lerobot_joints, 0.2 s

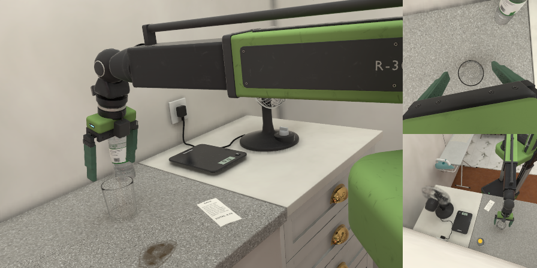R joints -51 209 0 -73 0, 560 621 137, 18 23 -96, 77 -63 0, 110. Torso joints 782. Camera -302 375 462, 95 2 -30, -2 -99 -12
{"j1.pos": -50.5, "j2.pos": 209.1, "j3.pos": 0.1, "j4.pos": -73.1, "j5.pos": -0.2, "grip.pos": 100, "t1.pos": 781.9}

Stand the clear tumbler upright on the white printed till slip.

{"j1.pos": -50.5, "j2.pos": 206.5, "j3.pos": 0.2, "j4.pos": -72.6, "j5.pos": -0.2, "grip.pos": 100, "t1.pos": 766.9}
